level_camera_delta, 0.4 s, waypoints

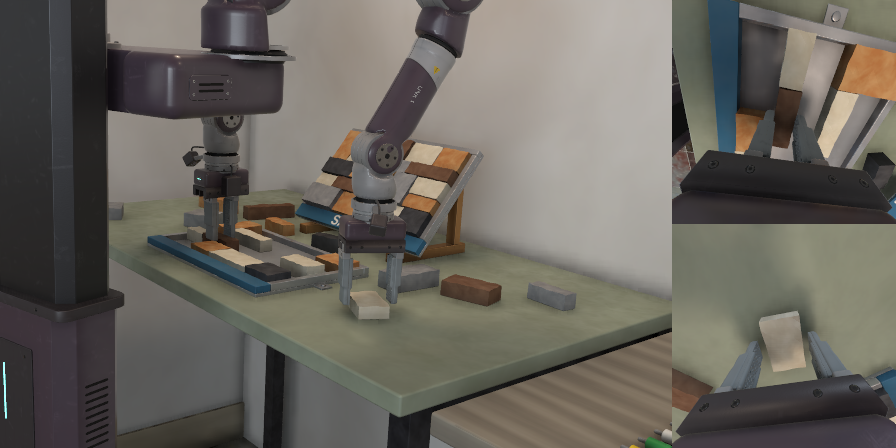R 70 385 1241, 0 100 0, -97 0 -23, 65. L -203 371 1553, 1 100 0, 77 -1 63, 28. Base. Camera 413, 1 22 98, 100 -5 0

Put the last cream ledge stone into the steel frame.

R500500500500500500470 L500500500500500500489 B500500500
